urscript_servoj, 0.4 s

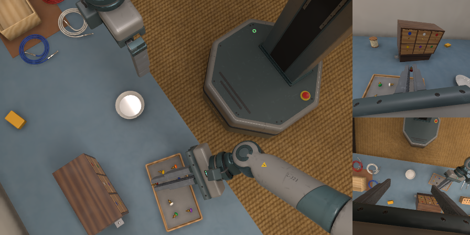R joints 104 23 -91 96 -77 93 -107, 599 -63 1203, 0 0 -100, 0 100 0, 128. L joints 74 42 -122 104 -21 -46 -46, 700 181 890, 82 -31 -48, -19 -94 29, 10. Torso joints 828. Camera 672 226 1803, -12 -18 -98, -83 56 0
servoj([1.8080, 0.3995, -1.5860, 1.6730, -1.3480, 1.6251, -1.8636]) # right
rq_move(0) # right
servoj([1.2852, 0.7303, -2.1344, 1.8146, -0.3723, -0.8007, -0.7975]) # left
rq_move(234) # left
set_torso([0.828])

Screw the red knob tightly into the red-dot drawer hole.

servoj([1.2900, 0.7162, -2.1305, 1.8172, -0.3478, -0.8127, -0.7998]) # left
rq_move(255) # left
